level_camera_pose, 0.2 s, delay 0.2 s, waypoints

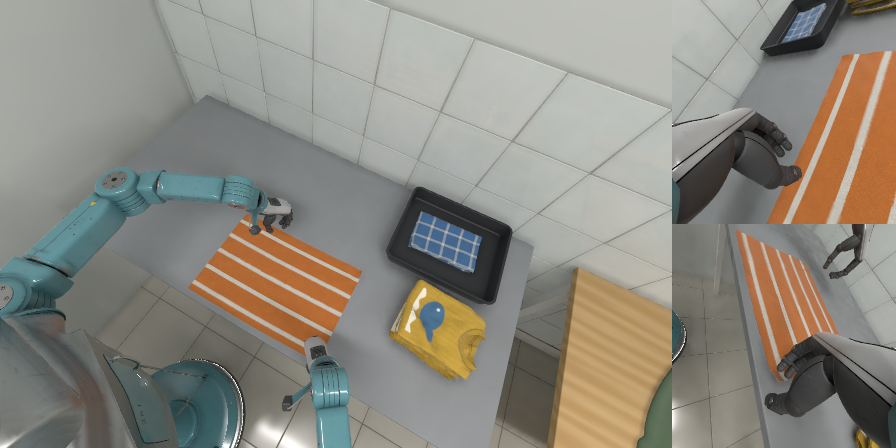R 9 871 58, 4 98 -21, -19 22 96, 37, tips 15 21 124, 21 73 125, 4 73 125. L -117 828 431, -12 98 -13, -81 -18 -56, 26, tips 15 -26 125, 21 -67 125, 4 -67 125. Base. Camera 1692, 6 88 47, 100 -7 0
R502718265504598479481522596037t500500500i500500500m500500500 L471707358488598487419482444026t500500500i500500500m500500500 B500500500

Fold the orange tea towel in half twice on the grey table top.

R500713268503598480482521596037m500499500 Lt500501500 B499500500
